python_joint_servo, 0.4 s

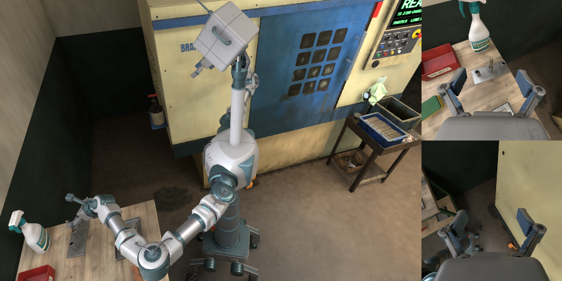R joints 68 107 -1 118 -68 99 28, 259 -450 778, 73 -3 -69, -4 -100 0, 96. L joints 107 63 -106 104 -124 49 55, 639 335 509, 80 -3 -60, -3 -100 0, 96. Torso joints 413. Base. Camera -29 801 1481, 11 -71 -69, -99 -15 -1
right.servo_j([1.185, 1.875, -0.025, 2.067, -1.178, 1.732, 0.489])
right.gripper.move(0.096)
left.servo_j([1.876, 1.094, -1.843, 1.820, -2.166, 0.860, 0.967])
left.gripper.move(0.096)
torso.move(0.413)
base.move(0.000, 0.000, 0.000)

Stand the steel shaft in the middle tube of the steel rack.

finish()
